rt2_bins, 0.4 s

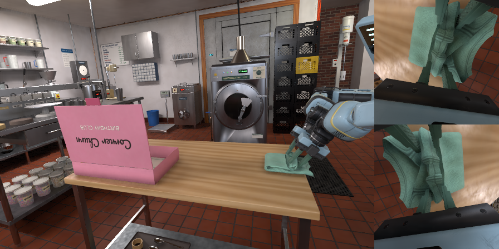R 577 -55 39, 52 15 -84, 85 2 53, 26. L 576 47 40, 53 -12 -84, -84 -3 -54, 26. Base. Camera 705 952 436, 34 -91 -24, -94 -34 -7

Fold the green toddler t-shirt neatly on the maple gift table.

0 136 128 133 128 128 128 161 136 128 133 128 128 128 162 128 128 128
